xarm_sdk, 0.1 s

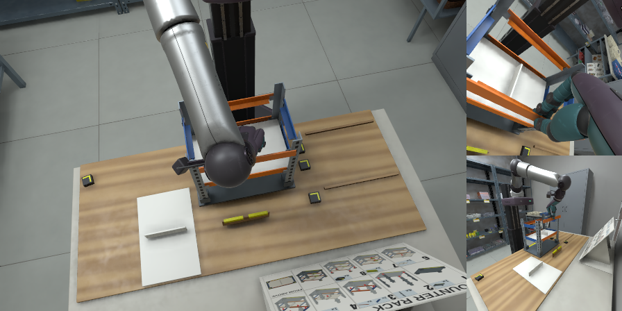R 572 -77 294, 3 21 -98, -98 19 1, 0, tips 15 39 125, 24 51 126, 6 55 125, -10 43 56, -22 42 51. Base. Camera 930 -140 992, -47 4 -88, 19 98 -5
arm.set_servo_cartesian([572.2, -77.0, 293.5, 179.7, 12.0, -100.8])
arm.set_gripper_position(0)
arm.move_thumb(14.5, 39.1, 124.9)
arm.move_index(23.9, 50.9, 125.8)
arm.move_middle(5.8, 54.8, 125.4)
arm.move_ring(-10.3, 42.6, 56.1)
arm.move_little(-22.1, 42.1, 51.1)
base.move(0.0, 0.0, 0.0)

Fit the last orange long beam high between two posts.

arm.set_servo_cartesian([556.1, -77.1, 272.7, 174.8, 10.5, -100.8])
arm.move_thumb(17.9, 51.0, 121.0)
arm.move_index(23.1, 50.0, 124.5)
arm.move_middle(5.6, 50.5, 123.6)
arm.move_ring(-10.6, 42.1, 55.8)
arm.move_little(-21.4, 41.3, 51.6)
